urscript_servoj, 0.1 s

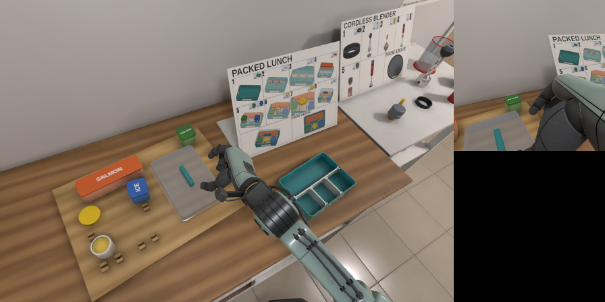R joints -46 0 112 -26 -56 73, 523 384 993, 30 58 -75, 95 -24 20, 46, tips 19 12 149, 19 101 150, 8 52 90, -13 48 79. Torso joints 727. Camera 142 408 1605, 58 -10 -80, -7 -99 8
servoj([-0.8002, -0.0011, 1.9623, -0.4457, -0.9803, 1.2708])
rq_move(154)
set_thumb([0.019, 0.012, 0.149])
set_index([0.019, 0.101, 0.150])
set_middle([0.008, 0.052, 0.090])
set_ring([-0.013, 0.048, 0.079])
set_torso([0.727])

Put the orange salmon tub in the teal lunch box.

servoj([-0.7808, 0.1010, 1.8551, -0.2604, -0.9356, 1.0764])
set_thumb([0.020, 0.011, 0.149])
